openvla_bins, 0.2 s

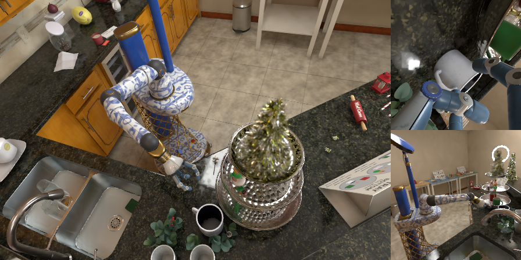R -18 226 1073, 69 70 20, 43 -16 -89, 46, tips 0 28 102, 28 16 147, -28 16 147. Base. Camera 1110, -12 -58 -81

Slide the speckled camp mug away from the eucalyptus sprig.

128 128 128 128 128 128 82 128 128 128 128 128 128 128 128 128 129 123 128
